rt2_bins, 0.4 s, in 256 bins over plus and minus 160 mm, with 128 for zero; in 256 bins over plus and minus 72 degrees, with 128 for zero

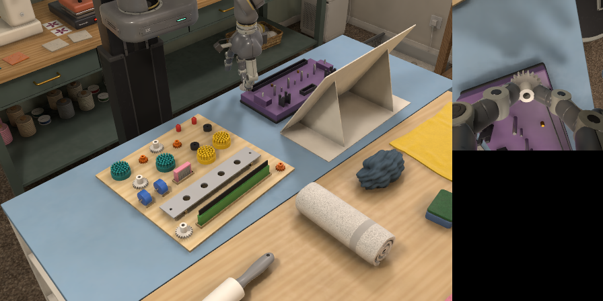R 445 155 968, -5 1 -100, -96 28 5, 13, tips 0 -21 175, 30 95 177, 0 16 178, -30 95 177. Base. Camera 1562 -632 1808, -65 41 -64, 56 83 -4

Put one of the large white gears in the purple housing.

0 128 201 138 128 127 123 255 128 128 128 128 128 128 128 128 128 128 128 128 128 128 128
